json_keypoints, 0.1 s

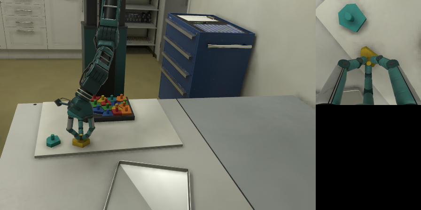R 509 -225 54, 0 0 -100, -39 92 -1, 10, tips 0 -13 153, 12 7 153, -11 7 153. Base. Camera 1451 -353 691, -81 37 -46, 37 92 10
{"arm": {"points": [508.3, -224.1, 173.8, 514.9, -238.6, 53.9, 502.9, -210.7, 53.7], "thumb": [0.0, -12.9, 152.7], "index": [12.4, 7.2, 152.7], "middle": [-11.4, 6.6, 152.8]}, "base": [0.0, 0.0, 0.000]}

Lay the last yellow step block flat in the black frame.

{"arm": {"points": [508.4, -224.2, 173.7, 512.9, -233.9, 53.7, 505.0, -215.5, 53.6], "thumb": [0.0, -2.9, 146.7], "index": [-0.6, -0.8, 143.7], "middle": [2.6, -1.4, 143.8]}}
